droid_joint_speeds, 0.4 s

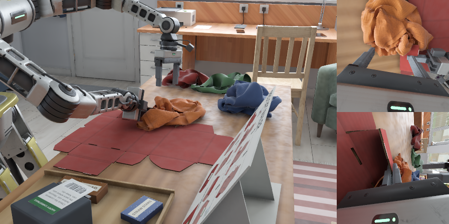R joints 53 10 -88 76 61 -14 -96, 462 174 40, 30 84 -45, 14 43 89, 2. L joints 100 35 -122 67 119 -67 -12, 547 238 121, -3 -17 -99, -57 -81 15, 95. Torso joints 416. Base. Camera 579 -1168 534, -2 93 -35, 100 2 1

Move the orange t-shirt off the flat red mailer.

[0.00, 0.00, 0.01, 0.01, -0.01, -0.01, 0.01, 1.00, -0.11, -0.37, -0.09, -0.41, 0.16, -0.02, 0.52, 0.14, -0.003, 0.000, 0.000, 0.000]
